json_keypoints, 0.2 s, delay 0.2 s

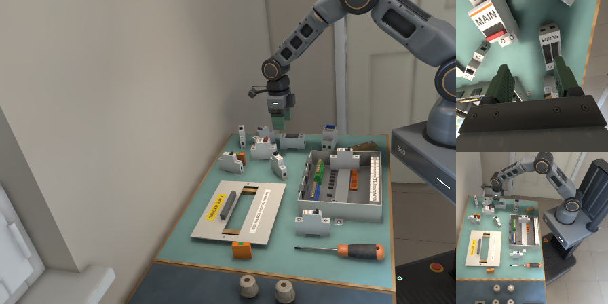R 414 -364 118, 0 1 -100, -57 -82 0, 61. Base. Camera 747 798 703, -10 -87 -49, -97 20 -16
{"arm": {"points": [414.4, -364.9, 238.2, 437.0, -330.5, 118.3, 390.9, -397.4, 118.0]}, "base": [0.0, 0.0, 0.000]}

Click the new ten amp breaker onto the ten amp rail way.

{"arm": {"points": [458.1, -438.8, 230.3, 496.1, -422.6, 110.5, 421.1, -454.0, 110.1]}, "base": [-0.2, 0.0, 0.000]}
